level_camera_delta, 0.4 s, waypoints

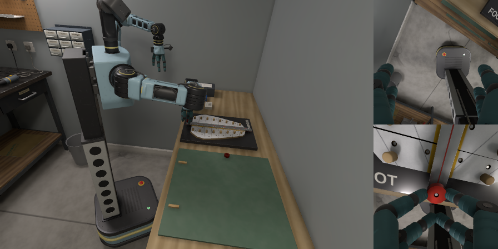R 25 619 1028, -8 100 -3, 12 -2 -99, 20, tips 19 -17 130, 19 19 131, -19 6 127, -19 -6 127. L -161 386 1293, 0 100 0, 40 0 -92, 112, tips 19 66 131, 19 -66 131, -19 -66 131, -19 66 131. Base. Camera 678, 3 54 84, 100 -5 0

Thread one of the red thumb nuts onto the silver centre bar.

R509502517500624500485t500514495i500475489m500492496r500508496 L500500500
